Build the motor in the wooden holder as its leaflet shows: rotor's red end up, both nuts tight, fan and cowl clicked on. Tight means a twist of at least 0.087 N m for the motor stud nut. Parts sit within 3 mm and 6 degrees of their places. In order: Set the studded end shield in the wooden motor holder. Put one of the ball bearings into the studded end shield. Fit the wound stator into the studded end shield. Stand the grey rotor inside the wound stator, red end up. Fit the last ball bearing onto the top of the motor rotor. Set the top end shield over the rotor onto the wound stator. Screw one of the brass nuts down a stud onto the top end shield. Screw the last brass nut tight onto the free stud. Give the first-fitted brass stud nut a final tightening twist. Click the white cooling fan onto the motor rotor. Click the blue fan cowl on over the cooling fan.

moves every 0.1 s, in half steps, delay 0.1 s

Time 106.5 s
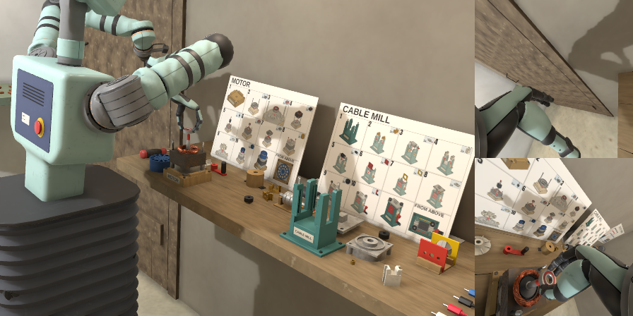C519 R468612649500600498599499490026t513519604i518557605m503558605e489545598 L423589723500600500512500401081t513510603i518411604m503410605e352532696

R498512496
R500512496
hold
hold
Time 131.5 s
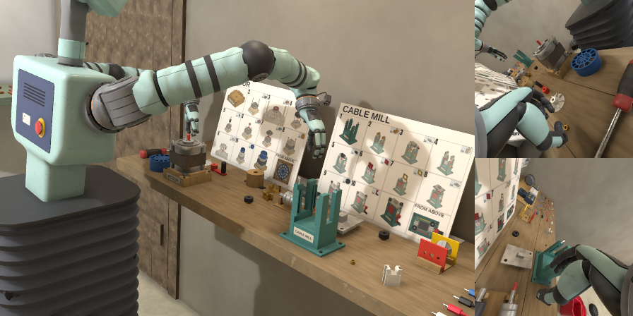C519 R560608588499600500524500403042t513512604i517566605m503566605e512543553 L466638712498600500450499586011t514477591i514444591m505464563e395584701

R522514484 L531550491502426495500
R508508494 L520538496502452495500
L510524498502476495500
L502510499503490497500
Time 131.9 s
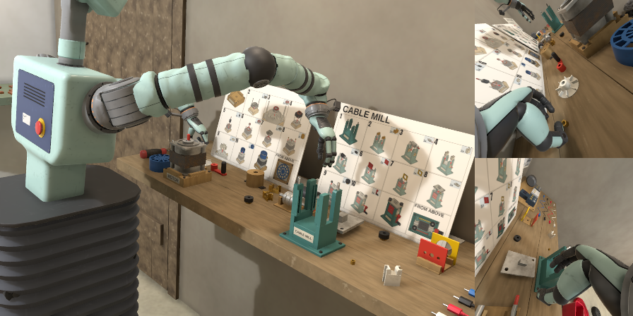C519 R565611585500600500524500403042t513512604i517566605m503566605e513546552 L472648710498600499416499554011t514477591i514444591m505463563e386594702

R497496499
L497496499501500497500
hold
hold
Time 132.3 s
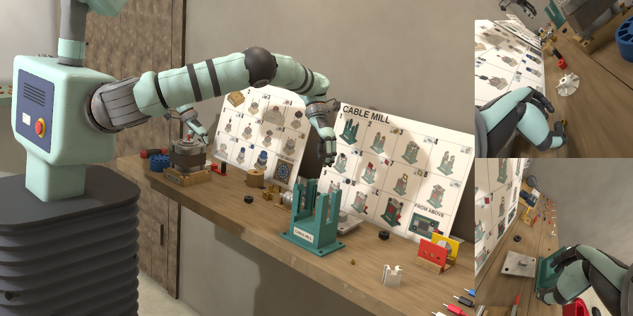C519 R565611585500600500524500403042t513512604i517566605m503566605e513546552 L472649710500600500414500552011t514477591i514444591m505463563e385595702

hold
R496496500
R494496502 L498496501
hold
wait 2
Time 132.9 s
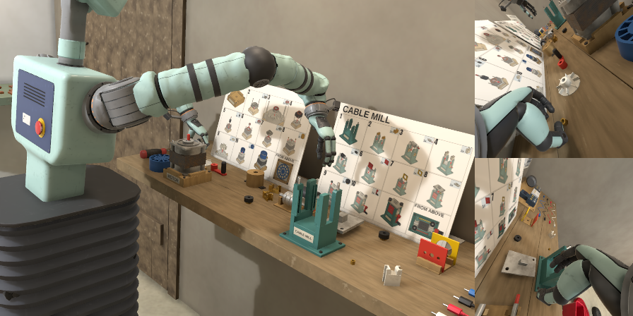C519 R565611585500600500524500403042t513512604i517566605m503566605e513546552 L472649711500600500415500552011t514477591i514444591m505463563e385595702

L497502499
L496508500
L497508499
L497508499
L497510499
